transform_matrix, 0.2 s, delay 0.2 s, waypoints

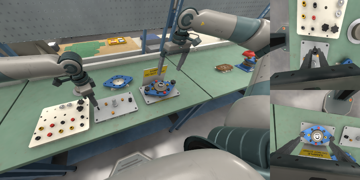R 500 -378 195, 0 0 -100, 0 100 0, 128. L 494 100 84, 0 0 -100, 97 26 0, 25. Base. Camera 130 -27 528, 63 -22 -74, -33 -95 0
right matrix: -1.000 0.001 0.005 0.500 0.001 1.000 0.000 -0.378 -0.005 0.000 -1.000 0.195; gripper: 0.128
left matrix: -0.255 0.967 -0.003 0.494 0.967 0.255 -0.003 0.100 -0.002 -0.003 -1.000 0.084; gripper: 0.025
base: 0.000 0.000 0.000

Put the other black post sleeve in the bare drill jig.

right matrix: -1.000 0.001 -0.001 0.500 0.001 1.000 0.001 -0.378 0.001 0.001 -1.000 0.195
left matrix: -0.255 0.967 -0.001 0.493 0.967 0.255 -0.001 0.101 -0.001 -0.001 -1.000 0.038; gripper: 0.000
